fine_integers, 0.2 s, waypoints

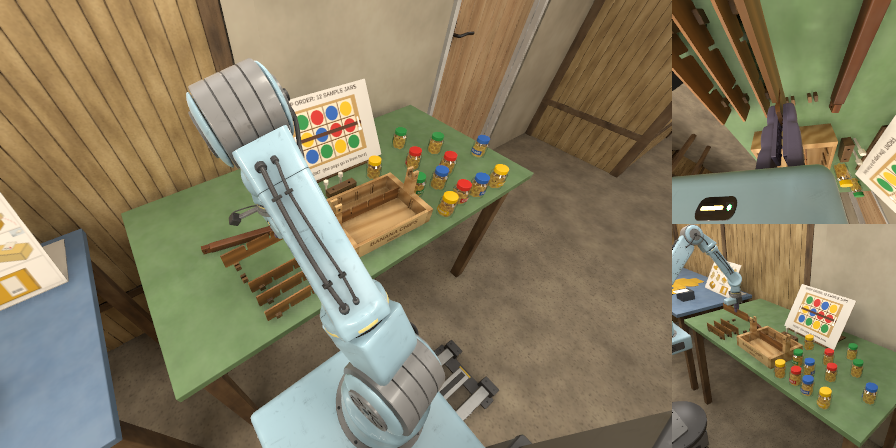R 532 -26 133, 1 1 -100, 100 0 1, 3. Base. Camera 4 140 752, 55 -38 -74, -57 -82 0
53185,-2610,13317,22155,22249,159,297,0,0,0

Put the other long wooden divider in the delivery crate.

52971,-4518,18317,22302,22202,0,1,-1,-1,0
